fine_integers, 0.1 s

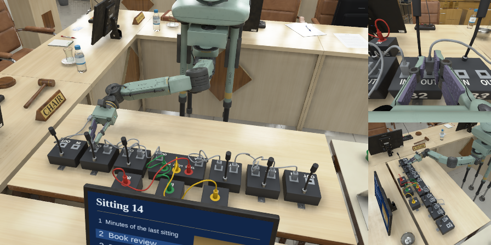R 894 -334 89, 97 -1 -25, 0 -100 1, 17. Base. Camera 1696 160 827, -79 -14 -60, -19 98 1
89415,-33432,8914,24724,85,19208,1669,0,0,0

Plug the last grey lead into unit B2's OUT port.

89521,-33427,8119,24784,78,19148,13,-2,0,0
